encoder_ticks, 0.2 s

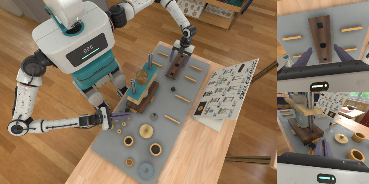R joints 35 54 -74 115 67 -13 -20, 417 -26 76, 37 82 -44, 91 -42 0, 7. L joints 95 95 -113 100 -84 68 -68, 341 504 73, 6 -16 -99, 94 35 0, 98. Torso joints 388. Base. Camera 668 -91 970, -34 22 -91, 64 77 -5
2442,2665,1209,3353,2812,1899,1825,7,3124,3130,759,3182,1091,2818,1277,98,388,0,0,2048

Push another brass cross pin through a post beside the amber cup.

2433,2676,1243,3387,2778,1870,1866,0,3124,3131,759,3182,1091,2818,1277,98,388,0,0,2048
